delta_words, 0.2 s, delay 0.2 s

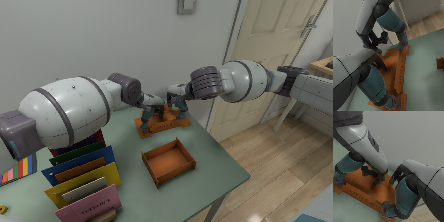R 50 463 553, -4 99 10, -41 -11 91, 38, tips 21 20 145, 22 100 148, 9 55 93. L -37 505 523, 0 100 0, -58 0 -82, 60, tips 21 -3 153, 20 -112 154, 8 -55 92. Camera 526, 2 64 77, 100 -4 0

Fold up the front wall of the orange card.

R left 2 down 7 away 4 tipaway 0 open 5t501495502i500500500m500500501 L down 12 near 1 tipnear 1 close 2t500498500i502502501m500500500
